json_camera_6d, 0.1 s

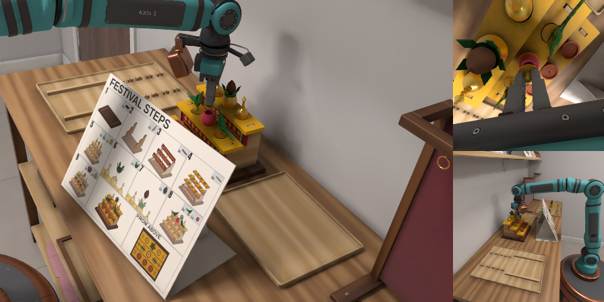R -41 -132 1202, -10 80 59, -14 57 -81, 11. Base. Camera 1543, 10 -80 -59
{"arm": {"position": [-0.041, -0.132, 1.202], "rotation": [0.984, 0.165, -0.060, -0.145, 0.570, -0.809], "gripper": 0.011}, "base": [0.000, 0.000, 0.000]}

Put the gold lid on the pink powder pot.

{"arm": {"position": [-0.042, -0.126, 1.205], "rotation": [0.984, 0.165, -0.060, -0.145, 0.570, -0.809], "gripper": 0.000}, "base": [0.000, 0.000, 0.000]}
